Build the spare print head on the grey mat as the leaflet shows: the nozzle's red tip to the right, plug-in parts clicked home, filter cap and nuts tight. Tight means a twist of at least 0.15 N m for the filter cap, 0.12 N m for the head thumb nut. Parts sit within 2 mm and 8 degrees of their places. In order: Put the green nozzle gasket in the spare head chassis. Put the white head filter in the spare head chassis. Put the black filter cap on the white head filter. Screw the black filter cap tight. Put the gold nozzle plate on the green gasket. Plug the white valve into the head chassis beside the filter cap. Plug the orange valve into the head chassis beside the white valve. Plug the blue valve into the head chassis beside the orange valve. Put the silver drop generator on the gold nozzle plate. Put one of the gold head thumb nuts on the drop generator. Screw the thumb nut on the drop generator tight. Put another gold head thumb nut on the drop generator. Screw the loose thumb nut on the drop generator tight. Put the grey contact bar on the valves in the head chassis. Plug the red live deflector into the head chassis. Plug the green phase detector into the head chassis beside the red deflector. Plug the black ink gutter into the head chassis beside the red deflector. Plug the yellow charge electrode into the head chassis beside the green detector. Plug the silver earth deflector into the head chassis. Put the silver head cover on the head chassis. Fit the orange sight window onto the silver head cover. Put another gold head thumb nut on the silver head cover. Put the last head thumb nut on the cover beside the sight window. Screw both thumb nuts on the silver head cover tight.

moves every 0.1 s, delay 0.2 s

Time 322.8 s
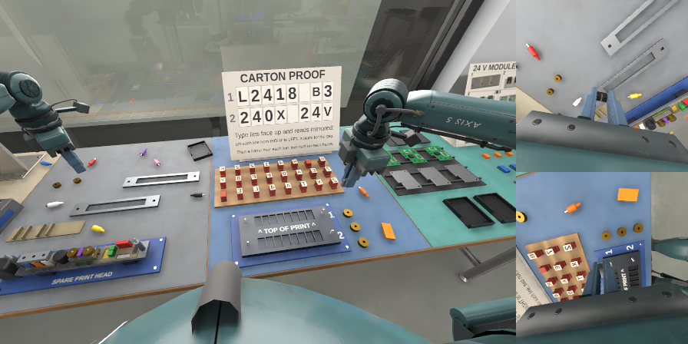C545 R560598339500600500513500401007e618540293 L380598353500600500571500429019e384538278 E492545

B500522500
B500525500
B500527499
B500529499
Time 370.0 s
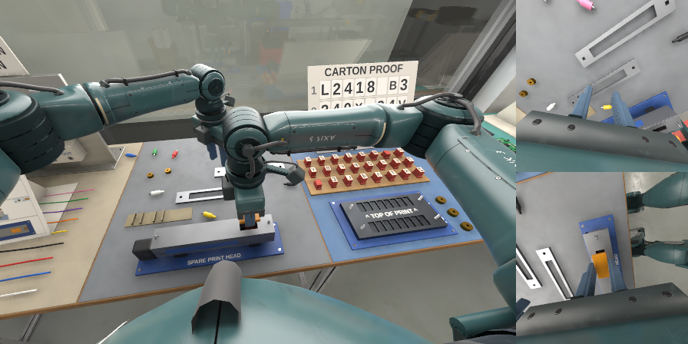C545 R498599314500600500513500401023e572547322 L475598361500600500580500440035e426537305 E492545

R499513500
R500508499
hold
hold
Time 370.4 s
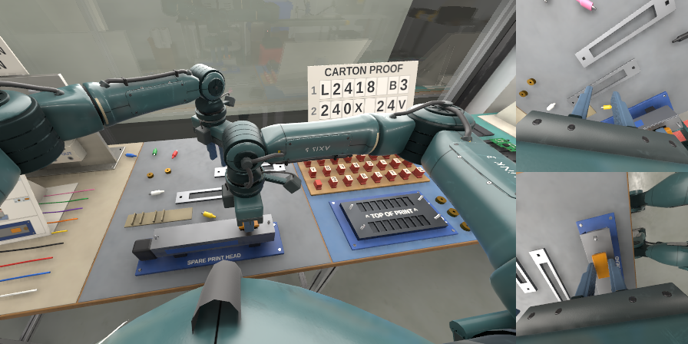C545 R497605314500600500514500401023e571550321 L475598361500600500580500440035e426537305 E492545

hold
R500501500
R500502501
R499503501
R499503500
R500504500
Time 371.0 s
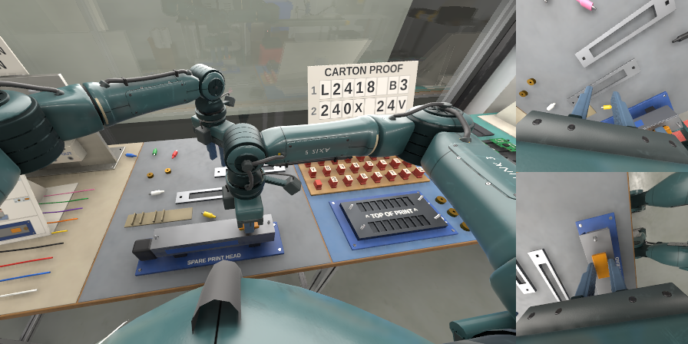C545 R497605314500600500514500401023e571550321 L475598361500600500580500440035e426537305 E492545

R500506500
R500508500
R500510500
R500513500
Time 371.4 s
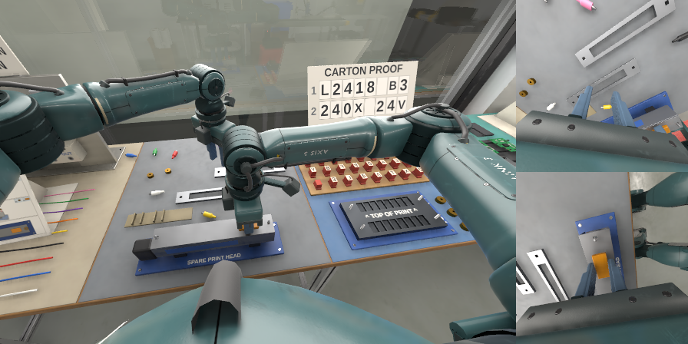C545 R497606314500600500514500401023e571550322 L475598361500600500580500440035e425537305 E492545

R500514500
R500515500
R500514500
R500510500
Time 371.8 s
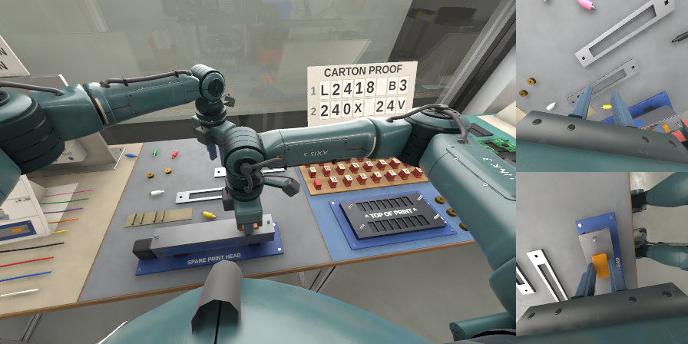C545 R497606314500600501514501401023e571551322 L475598361500600500580500440035e425537305 E492545

R500506500
R500503500
R500501500
hold
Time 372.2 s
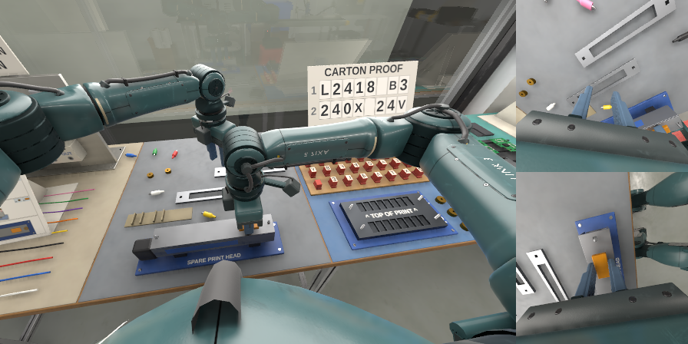C545 R497606314500600500514500401023e571550321 L475598361500600500580500440035e426537305 E492545

hold
R500501500499500500510
R500501500499500500508
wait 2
R501493501500506500500
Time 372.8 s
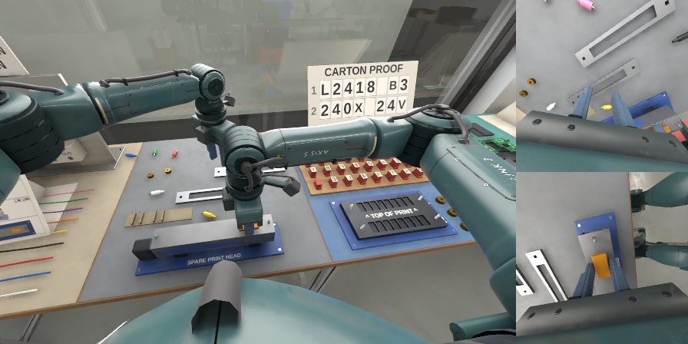C545 R497607314500600499514499401031e571551321 L475598361500600500580500440035e426537305 E492545

R502482501500516500500
R510479501500525500500
R522483501500532500503
R532490502500534499504
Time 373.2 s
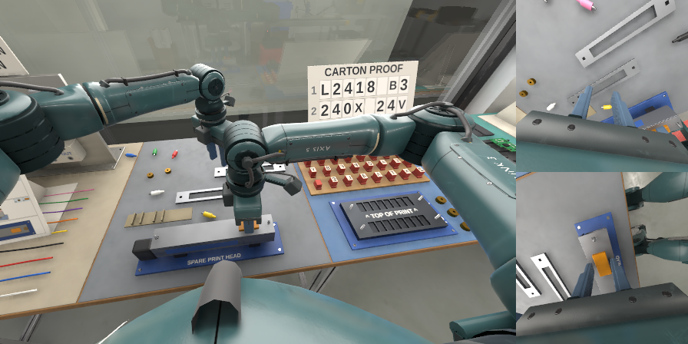C545 R498601314500600499498499400031e574548321 L475598361500600500580500440035e426537305 E492545

R535497503500531499500
R530501502500525500500
R523502502500518500500
R513501501500511499500
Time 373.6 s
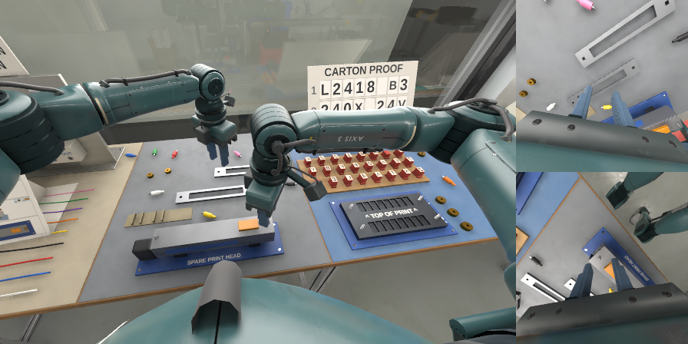C545 R512598315500600500451500413035e588547317 L475598361500600500580500440035e425537305 E492545

R505500500
R501500500
hold
hold
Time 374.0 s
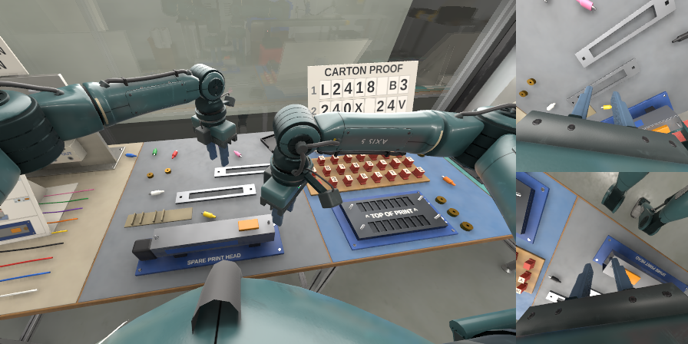C545 R517598315500600500439500420035e591547315 L475598361500600500580500440035e425537305 E492545

B500501500
B501504500
B503509500
B505514500
B507519500
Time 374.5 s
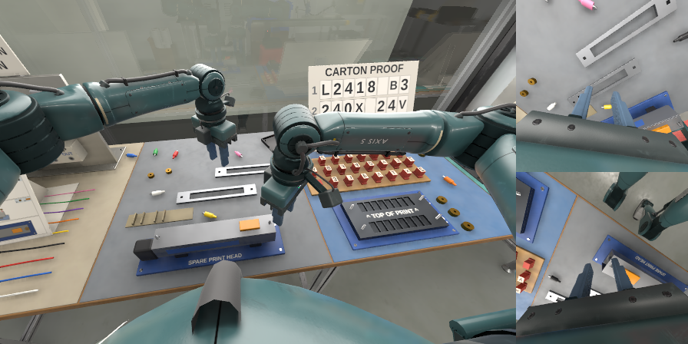C545 R517598315500600500440500420035e592547315 L475598361500600500580500440035e426537304 E492545

B508523500
B509526500
B510529500
B511531500
